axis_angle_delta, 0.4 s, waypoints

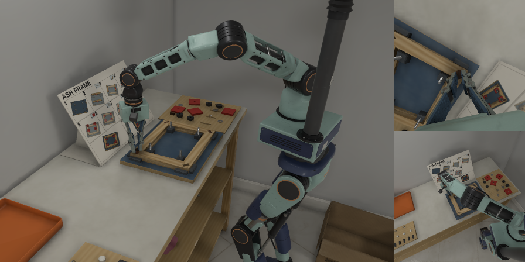R 459 438 58, 0 0 -100, 49 87 0, 13. Base. Camera -371 1191 772, 51 -70 -50, -80 -61 4

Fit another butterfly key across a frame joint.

position: 0.0 0.0 -0.5; gripper: 0.7
base: 0.0 0.0 0.0
